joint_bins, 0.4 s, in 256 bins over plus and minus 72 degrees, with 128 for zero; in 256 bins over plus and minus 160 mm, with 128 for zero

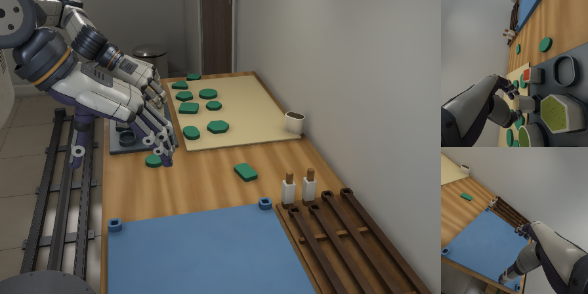R joints 54 116 -37 131 -81 61 -154, 371 -414 273, 0 0 -100, 100 0 0, 96, tips 15 -12 123, 21 106 124, 4 106 125, -13 107 122, -28 104 102. L joints 59 63 -80 142 19 -65 29, 451 167 84, 48 24 -85, -61 78 -13, 30, tips 11 -24 123, 24 -69 125, 7 -69 125, -10 -43 56, -22 -42 51. Torso joints 617. Base. Camera 397 -931 582, 18 84 -51, 98 -21 -1

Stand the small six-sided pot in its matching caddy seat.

128 128 128 128 128 128 128 255 128 128 128 128 128 128 128 128 128 128 128 128 128 128 128 130 130 129 126 137 133 124 41 128 128 128 128 128 128 128 128 128 128 128 128 128 128 128 128 128 128 128
